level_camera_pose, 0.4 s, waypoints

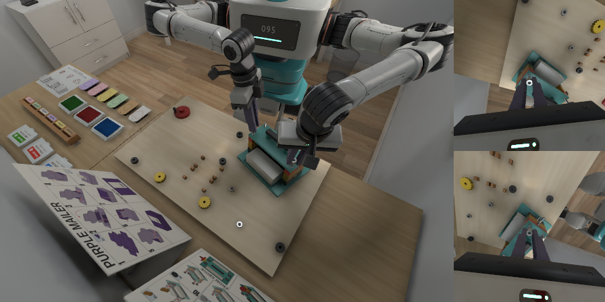R 62 503 465, 19 98 -8, 38 0 92, 16. L 166 504 328, 3 98 21, -99 0 13, 16. Base. Camera 681, -4 81 59, 100 5 0
R516626366519598492538500592016 L541626332503598521401500513016 B500500500

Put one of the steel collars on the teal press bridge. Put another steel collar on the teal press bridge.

R515630366520598493538499593000 L542630332503598521401500513000
